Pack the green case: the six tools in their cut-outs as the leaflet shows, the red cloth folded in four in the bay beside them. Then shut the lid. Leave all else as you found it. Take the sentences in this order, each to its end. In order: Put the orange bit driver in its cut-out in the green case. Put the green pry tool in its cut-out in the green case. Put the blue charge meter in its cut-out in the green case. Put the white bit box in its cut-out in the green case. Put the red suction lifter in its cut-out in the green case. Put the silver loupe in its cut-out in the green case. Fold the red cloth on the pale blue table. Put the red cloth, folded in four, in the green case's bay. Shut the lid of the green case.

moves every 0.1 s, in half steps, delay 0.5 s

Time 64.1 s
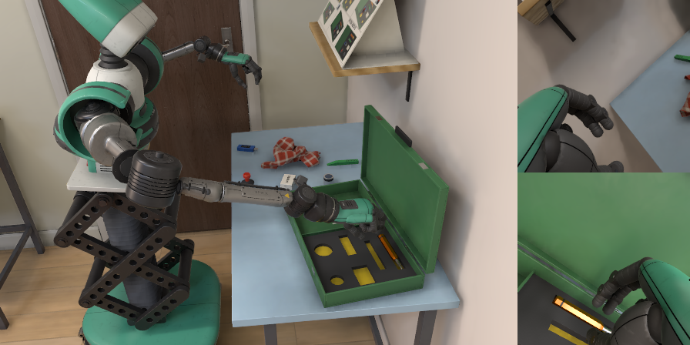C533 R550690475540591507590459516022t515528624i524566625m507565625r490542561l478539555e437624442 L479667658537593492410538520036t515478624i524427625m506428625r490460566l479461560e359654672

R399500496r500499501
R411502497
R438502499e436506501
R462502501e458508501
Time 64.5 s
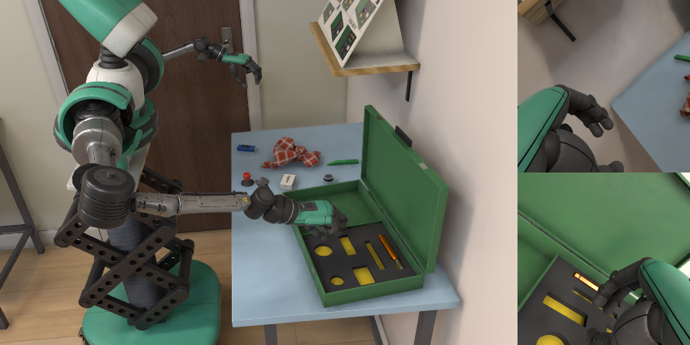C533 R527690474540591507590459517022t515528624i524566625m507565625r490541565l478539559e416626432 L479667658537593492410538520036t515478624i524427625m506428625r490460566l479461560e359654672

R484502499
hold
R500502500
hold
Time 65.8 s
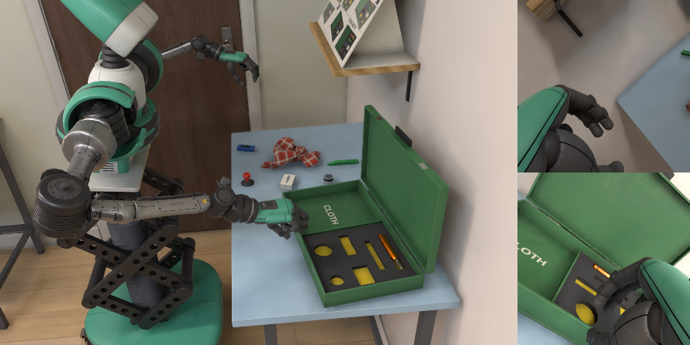C533 R509690480540591510589459521022t515528624i524566625m507565625r490540566l478539559e396628430 L476666663537593494409538516036t515478624i524427625m506428625r490460566l479461560e358654672

B521513546
B514508530
hold
hold
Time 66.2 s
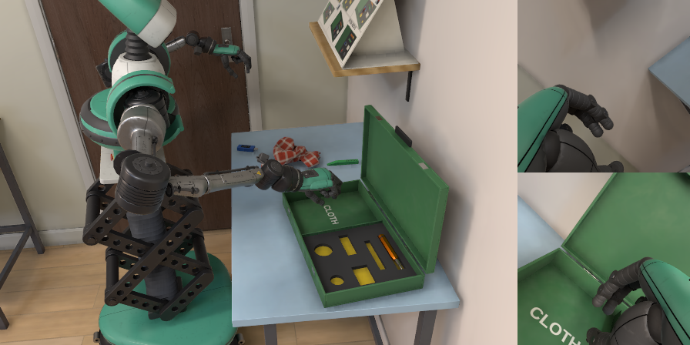C533 R535691516537592517584460537022t515528624i524566625m507565625r490540566l478539559e430628444 L468667690537593501407537498036t515478624i524427625m506428625r490460566l479461560e349654675

hold
hold
hold
hold
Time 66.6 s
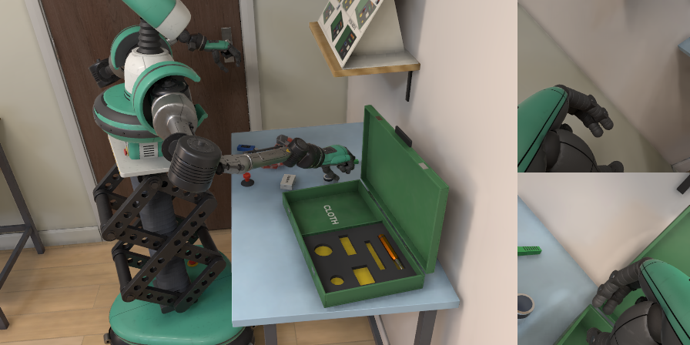C533 R546690541535592520578460547022t515528624i524566625m507565625r490540566l478539559e455628458 L459667705537593505408537487036t515478624i524427625m506428625r490460566l479461560e342654676

hold
hold
E498499
E481498
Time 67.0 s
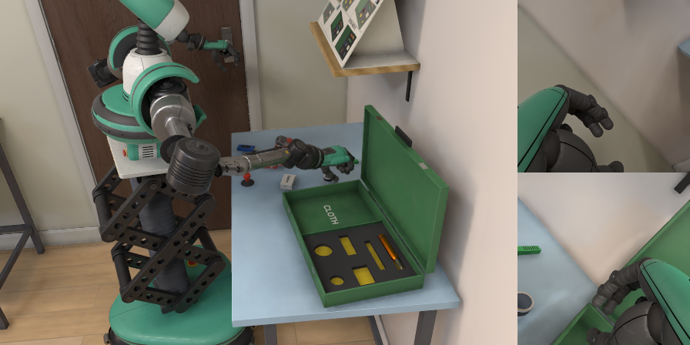C533 R545690539535591521578459547022t515528624i524566625m507565625r490540566l478539559e455628458 L458667704537593505408538488036t515478624i524427625m506428625r490460566l479461560e341654676

E452496
E420493
E400491
E401491
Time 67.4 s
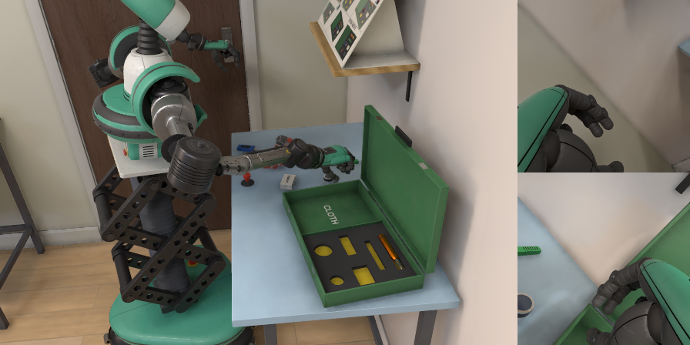C533 R545690539535591521578459547022t515528624i524566625m507565625r490540566l478539559e455628459 L459667704537593505408538488036t515478624i524427625m506428625r490460566l479461560e342654676

E423493
hold
hold
hold
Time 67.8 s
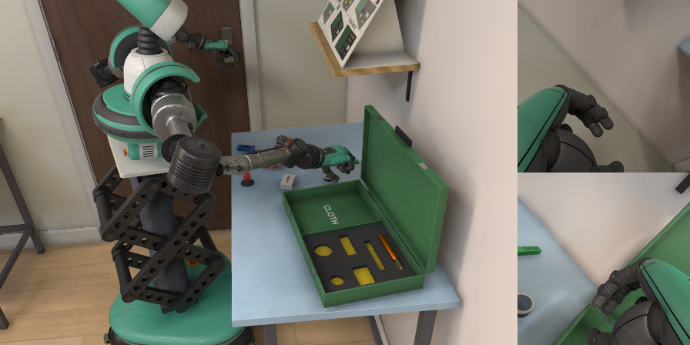C533 R545690539535591521578460547022t515528624i524566625m507565625r490540566l478539559e455628459 L459667704537593505408538488036t515478624i524427625m506428625r490460566l479461560e342654676

hold
hold
hold
hold
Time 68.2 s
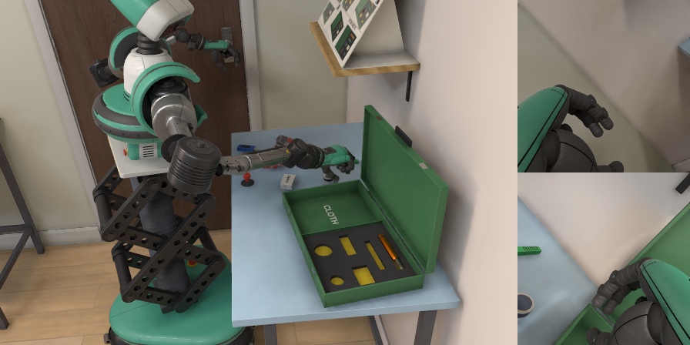C533 R545690539535591521578460547022t515528624i524566625m507565625r490540566l478539559e455628459 L459667704537593505408538488036t515478624i524427625m506428625r490460566l479461560e342654676

R497500511499510502500t500495500i500505500m500506500
R494500524500524506500t500493500i500506500m500507500
R492500546499540511500
R489500559497554513500
R489500565495562514500
R488498565495564514500
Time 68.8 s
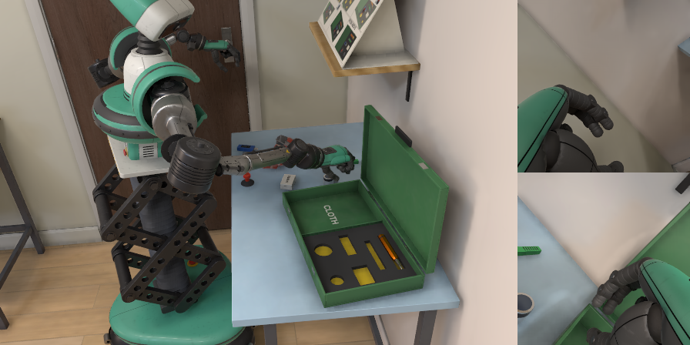C533 R545690539535591521578460547022t515528624i524566625m507565625r490540566l478539559e455628459 L459667704537593505408538488036t515478624i524427625m506428625r490460566l479461560e342654676

R493498566495564514500
R499500565497564513500e614482631
R509500564500564515500
R517496564502564514500
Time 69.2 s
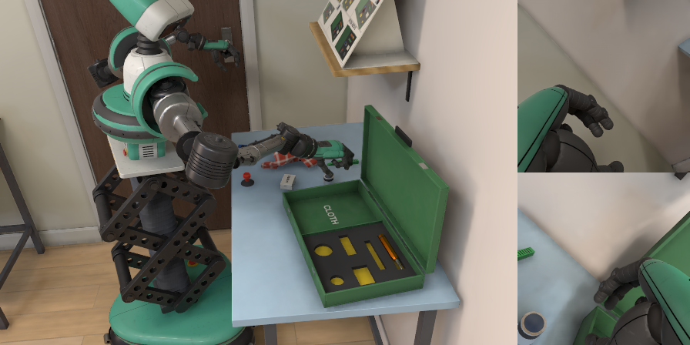C533 R544690547533594511591465524035t514522624i524571625m507572625r490540566l478539559e467627464 L459667704537593505408538488036t515478624i524427625m506428625r490460566l479461560e341654676

R525498564504564514500
R533500562507564511500
R540502558509564510500e523516610
R545504552509562510500e514516606
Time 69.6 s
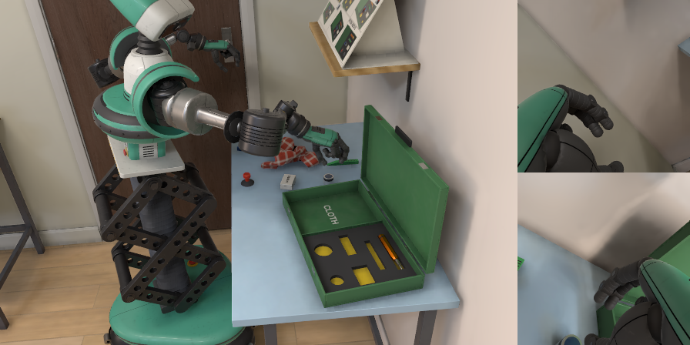C533 R542691560525597497594475479035t514522624i524572625m507572625r490540566l478539559e493624486 L459667704537593505408537488036t515478624i524427625m506428625r490460566l479461560e342654676

R543510544508560508500e504522600
R537524536508558508500e496530592
R528540526507544504500e491532575
R519554516506528500500e492532554
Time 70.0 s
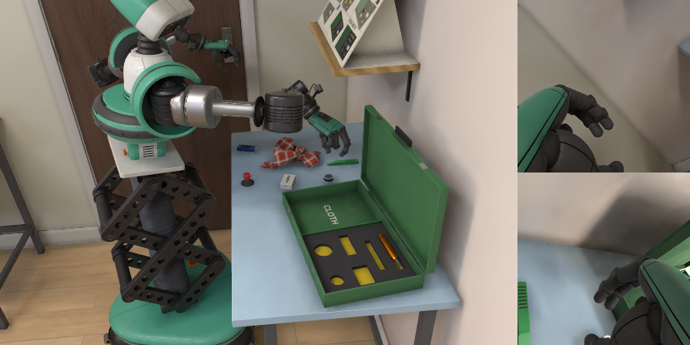C533 R547690574513599492576485437035t514521624i524572625m507572625r490540566l478539559e505626512 L459667704537593505408537488036t515478624i524427625m506428625r490460566l479461560e341654676

R512546507504516499500
R506532500502508499500
R502514499
hold
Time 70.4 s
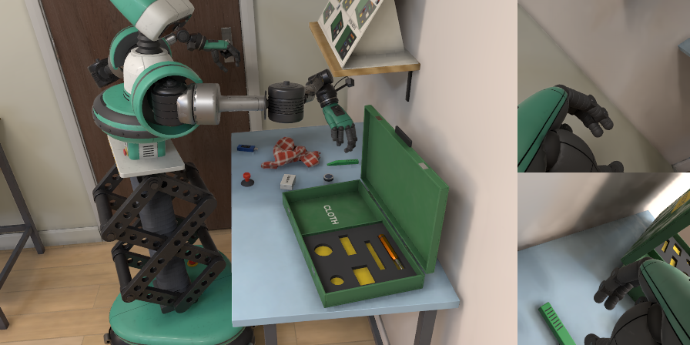C533 R555693584502600495541495409035t514521624i524572625m507572625r490540566l478539559e506631534 L459667704537593505408538488036t515478624i524427625m506428625r490460566l479461560e341654676

R499498498499500498500
hold
hold
hold
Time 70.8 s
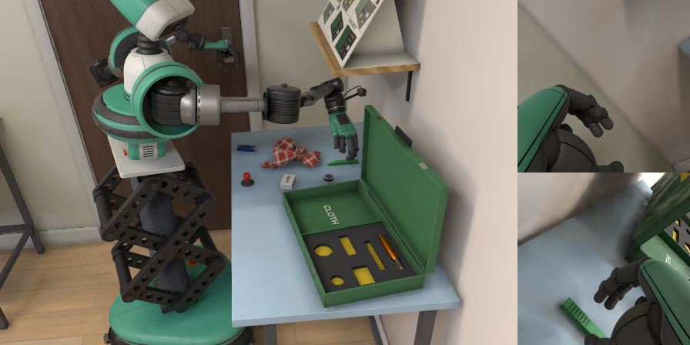C533 R557703587500600498527498404035t514521624i524572625m507572625r490540566l478539559e505636543 L459667704537593505408537488036t515478624i524427625m506428625r490460566l479461560e342654676

hold
R500502500
R498506501
R497508503
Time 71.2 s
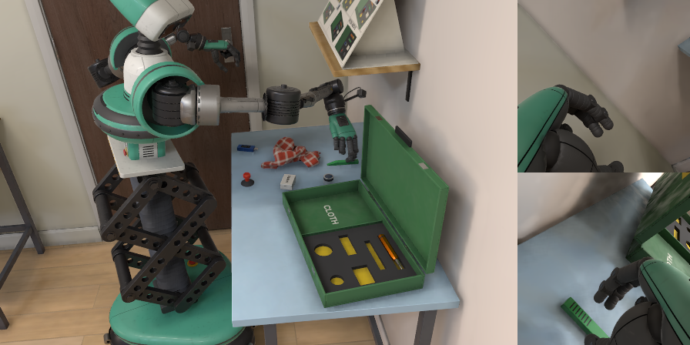C533 R557703586501600498527498404035t514521624i524572625m507572625r490540566l478539559e504636543 L459667704537593505408538488036t515478624i524427625m506428625r490460566l479461560e342654676

R497510503
R498510501502500501500t501502500i500499500
R498512501t501508499i500496499m500497499r500500499l501500499
R498512501500500500500t500503500i500497500m500498500r499500500l501500500
R498512501t500505499i500497499
R500510500t501511497i499494499m500495499r500500498l500500498
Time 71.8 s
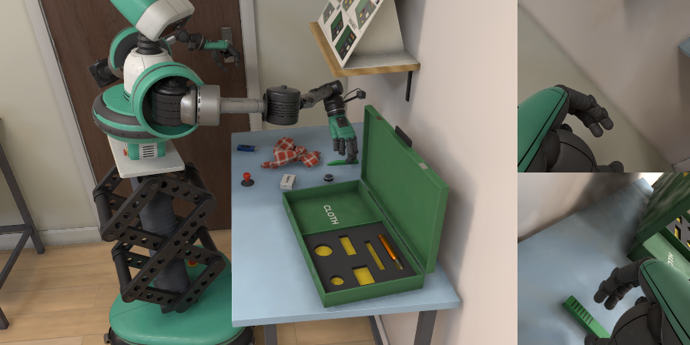C533 R557705587501600498527498404035t514521624i524572625m507572625r490540566l478539559e504637543 L459667704537593505408538488036t515478624i524427625m506428625r490460566l479461560e342654676

R500510500t500501500i500499500m500499500r501500500l500500501
R500510500t500496501i500502501l500500501
R500510500m500502501r500500501
R500500500t500493502
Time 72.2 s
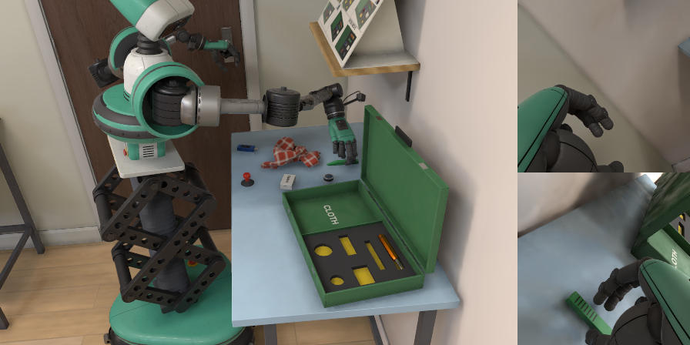C533 R557707587500600498527498404028t515526624i524569625m507570625r490540566l479539559e504638543 L459667704537593505408538488036t515478624i524427625m506428625r490460566l479461560e342654676

Rt500493502
Rt499494501
Rt500495501
R498502501t500494501
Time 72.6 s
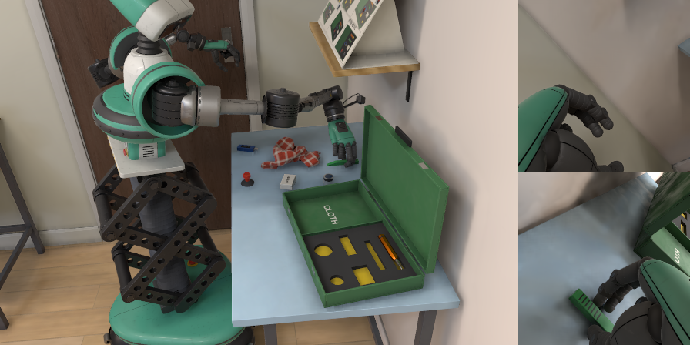C533 R557709587501600498527498404022t515530623i523567625m507568625r491540566l479539560e504639544 L459667704537593505408538488036t515478624i524427625m506428625r490460566l479461560e342654676

hold
hold
R498502501t500496500
R496500501500498500500t500501500i500497500m500498500
Rt500506500i500495500m500495500
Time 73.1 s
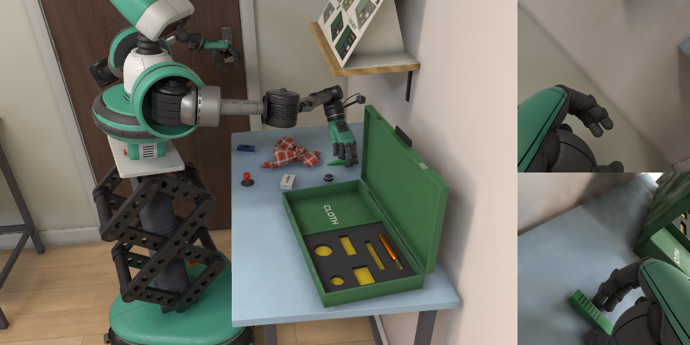C533 R557709587500600498527498404029t515525625i523569625m507569625r490540566l479539560e504639544 L459667704537593505408538488036t515478624i524427625m506428625r490460566l479461560e342654676

Rt500506500i500495500
Rt500507500i500494500m500495500
Rt500506500i500494500m500495500
Rt500505500i500494500m500495500
Rt500506500i500494500m500495500
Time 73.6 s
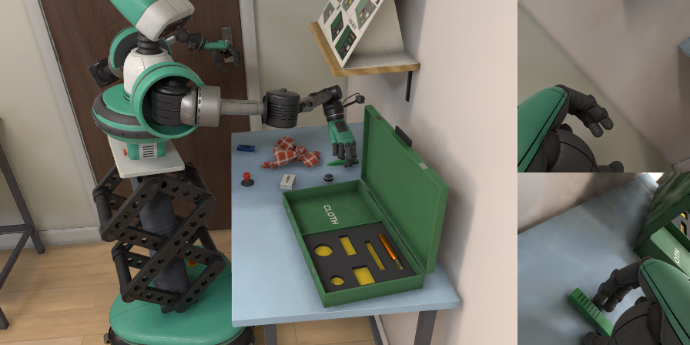C533 R556709587500600499527499404029t515524625i523567626m507568625r490540566l479539560e504639543 L459667704537593505408538488036t515478624i524427625m506428625r490460566l479461560e342654676

Rt500502499i500499499m500495500
Rm500495500
Ri500500499m500495500
Rt500511498i499494499m500498499l500500499
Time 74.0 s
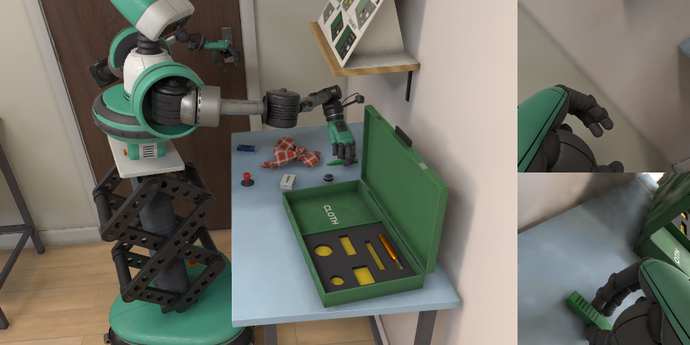C533 R556709587501600499528498404015t515531625i524560626m507562625r490540566l479539560e504639543 L459667704537593505408538488036t515478624i524427625m506428625r490460566l479461560e342654676

Rt501520494i498490497m499495496r500500497l500500497
Rt503527490i498487496m499491494l501500497
R500490500500498500500m499489494r500500497
R500474500500496500500t504524491r500500497l501501498
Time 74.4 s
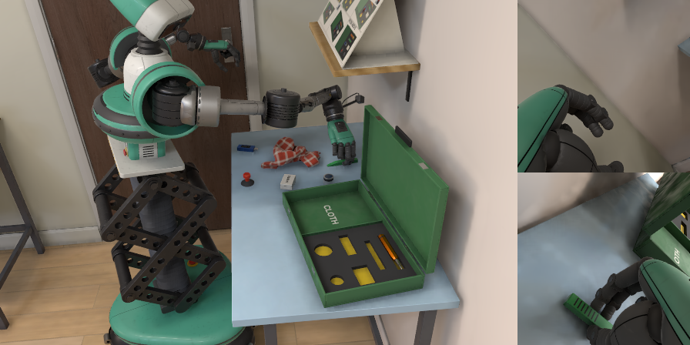C533 R556709587500600498527498404012t515531625i524559625m507557626r490540566l479539560e504639543 L459667704537593505408538488036t515478624i524427625m506428625r490460566l479461560e342654676

R498450494500492500500l500500498
R494430485500488500500r500500497l500500498
R486430464500480500500r500500497l500500498
R477442444500472500500
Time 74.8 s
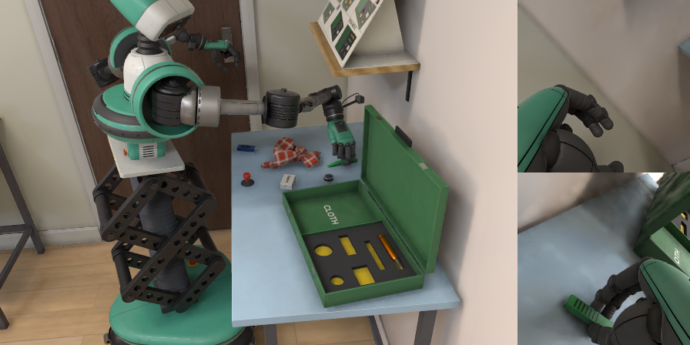C533 R556709587500600498528498404009t514534624i524558626m507557625r490540563l479539557e504639543 L459667704537593505408538488036t515478624i524427625m506428625r490460566l479461560e342654676

R465464416501466502500i497488495r500501497l500501498e498466376
R454482396501462502500e482472358
R449496385501460502500e462484351
R448500383501460502500r499501499l500501498e444486353
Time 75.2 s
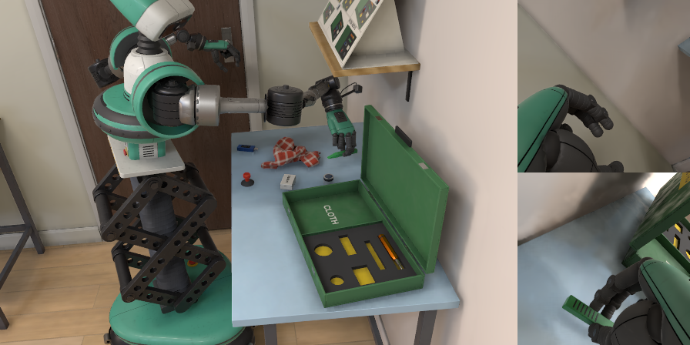C533 R555697585501600499535498406008t515534624i524558626m507557625r490540560l479540555e506635538 L459667704537593505408538488036t515478624i524427625m506428625r490460566l479461560e342654676

R454498382501460502500
R461502378499458502500
R477500376500458500500r500502499
R489500373500458500500
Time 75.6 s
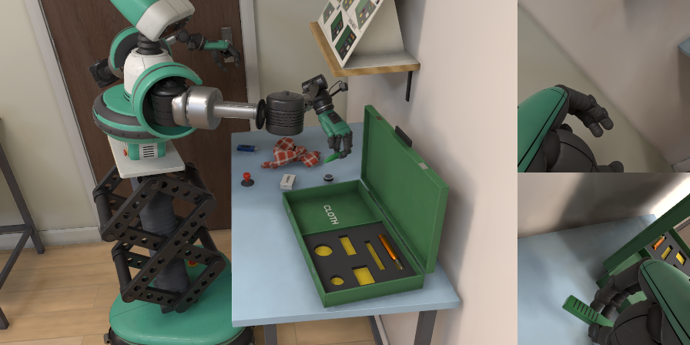C533 R548691566502600499558498418008t514534625i524557625m507557625r490541557l479541553e505628512 L459667704537593505408537488036t515478624i524427625m506428625r490460566l479461560e342654676

R501500373500458500500
R514498374500458500500
R529498376502458499500
R540500378502458499500e412502472
